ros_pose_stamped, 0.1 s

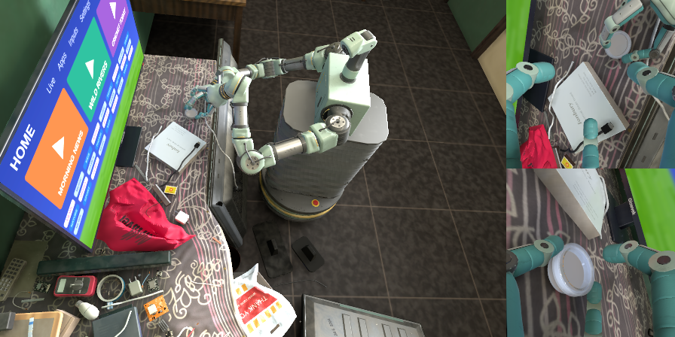R 666 101 43, 55 80 -26, 79 -38 49, 52, tips 0 -39 146, 20 11 142, -32 24 146. L 598 159 182, 65 -17 -74, -55 -78 -30, 83, tips 0 50 146, 42 -24 147, -43 -25 147. Camera 372 998 1180, -2 -50 -87, -98 -14 11
right_pose: {position: {x: 0.6660, y: 0.1007, z: 0.0433}, orientation: {x: -0.580, y: -0.542, z: -0.594, w: 0.132}}
right_gripper: {position: 0.0519}
right_thumb: {thumb_x: 0.0000, thumb_y: -0.0393, thumb_z: 0.1463}
right_index: {index_x: 0.0197, index_y: 0.0113, index_z: 0.1424}
right_middle: {middle_x: -0.0320, middle_y: 0.0239, middle_z: 0.1461}
left_pose: {position: {x: 0.5977, y: 0.1589, z: 0.1817}, orientation: {x: -0.873, y: 0.330, z: -0.356, w: 0.036}}
left_gripper: {position: 0.0826}
left_thumb: {thumb_x: 0.0000, thumb_y: 0.0496, thumb_z: 0.1465}
left_index: {index_x: 0.0422, index_y: -0.0244, index_z: 0.1465}
left_middle: {middle_x: -0.0429, middle_y: -0.0248, middle_z: 0.1469}

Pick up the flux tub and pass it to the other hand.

right_pose: {position: {x: 0.6655, y: 0.1007, z: 0.0445}, orientation: {x: -0.580, y: -0.542, z: -0.594, w: 0.132}}
right_gripper: {position: 0.0369}
right_thumb: {thumb_x: 0.0000, thumb_y: -0.0264, thumb_z: 0.1435}
right_index: {index_x: 0.0191, index_y: 0.0111, index_z: 0.1421}
right_middle: {middle_x: -0.0214, middle_y: 0.0074, middle_z: 0.1421}
left_pose: {position: {x: 0.5982, y: 0.1586, z: 0.1809}, orientation: {x: -0.873, y: 0.330, z: -0.356, w: 0.036}}
left_gripper: {position: 0.0823}
left_thumb: {thumb_x: 0.0000, thumb_y: 0.0503, thumb_z: 0.1469}
left_index: {index_x: 0.0423, index_y: -0.0247, index_z: 0.1465}
left_middle: {middle_x: -0.0428, middle_y: -0.0253, middle_z: 0.1468}
